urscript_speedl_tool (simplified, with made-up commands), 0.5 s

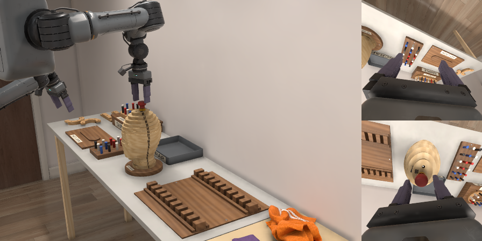R -189 502 1907, 0 100 0, -76 0 65, 56. L -558 558 2036, 25 94 24, -70 0 71, 94. Base. Camera 818, -1 30 95, 100 4 0

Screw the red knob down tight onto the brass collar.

right: speedl(in_tool([0.084, -0.096, -0.093, 0.00, 0.00, 0.00]), a=5)
right: rq_move(102)
left: speedl(in_tool([0.000, 0.000, 0.000, 0.00, 0.00, 0.00]), a=5)
left: rq_move(0)
set_base([0.000, 0.000, 0.000])
